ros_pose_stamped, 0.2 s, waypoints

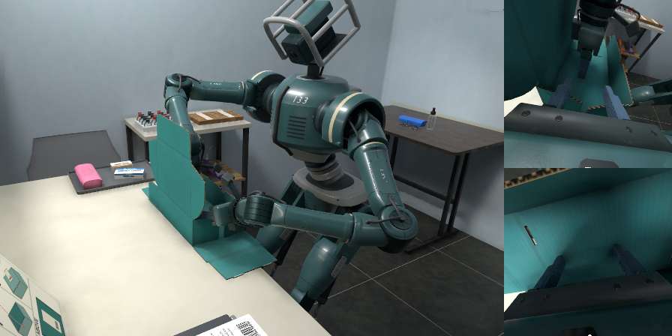R 430 -32 815, 0 0 -100, -4 100 0, 90. L 413 109 878, 2 -91 -42, -100 -2 1, 58. Base. Camera 847 943 1374, -50 -78 -37, -85 53 3
right_pose: {position: {x: 0.4305, y: -0.0322, z: 0.8148}, orientation: {x: -0.018, y: 1.000, z: 0.000, w: 0.002}}
right_gripper: {position: 0.0898}
left_pose: {position: {x: 0.4134, y: 0.1091, z: 0.8779}, orientation: {x: 0.604, y: -0.587, z: 0.384, w: 0.379}}
left_gripper: {position: 0.0583}
base: {forward: 0.0000, left: 0.0000, turn_left: 0.000}

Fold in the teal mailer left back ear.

right_pose: {position: {x: 0.4294, y: -0.0337, z: 0.8041}, orientation: {x: -0.020, y: 1.000, z: -0.003, w: -0.003}}
right_gripper: {position: 0.0903}
left_pose: {position: {x: 0.4144, y: 0.1081, z: 0.8712}, orientation: {x: 0.605, y: -0.588, z: 0.382, w: 0.376}}
left_gripper: {position: 0.0588}
base: {forward: 0.0001, left: 0.0000, turn_left: 0.000}
